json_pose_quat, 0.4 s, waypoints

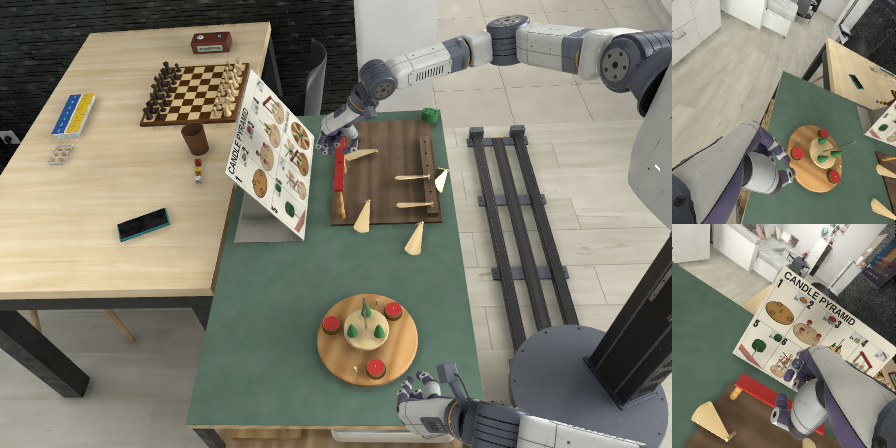R 539 -578 187, 4 11 -99, 93 -37 0, 9, tips 17 30 107, 18 64 108, 6 43 74, -10 40 66, -22 39 60. L 621 37 194, -28 -77 -57, -91 3 41, 0, tips 15 -37 124, 16 -57 126, 6 -44 74, -10 -40 66, -22 -39 59. Base. Camera 810 367 1084, -16 -62 -77, -94 34 -9
{"right": {"position": [0.539, -0.578, 0.187], "rotation": [0.033, -0.827, -0.560, -0.047], "gripper": 0.009, "thumb": [0.017, 0.030, 0.107], "index": [0.018, 0.064, 0.108], "middle": [0.006, 0.043, 0.074], "ring": [-0.010, 0.040, 0.066], "little": [-0.022, 0.039, 0.060]}, "left": {"position": [0.621, 0.037, 0.194], "rotation": [0.435, 0.678, -0.571, 0.158], "gripper": 0.000, "thumb": [0.015, -0.037, 0.124], "index": [0.016, -0.057, 0.126], "middle": [0.006, -0.044, 0.074], "ring": [-0.010, -0.040, 0.066], "little": [-0.022, -0.039, 0.059]}, "base": [0.000, 0.000, 0.000]}

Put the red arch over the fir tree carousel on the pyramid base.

{"right": {"position": [0.530, -0.612, 0.170], "rotation": [-0.001, -0.827, -0.562, 0.001], "index": [0.017, 0.064, 0.107]}, "left": {"middle": [0.006, -0.043, 0.073], "ring": [-0.010, -0.040, 0.065], "little": [-0.021, -0.039, 0.059]}}
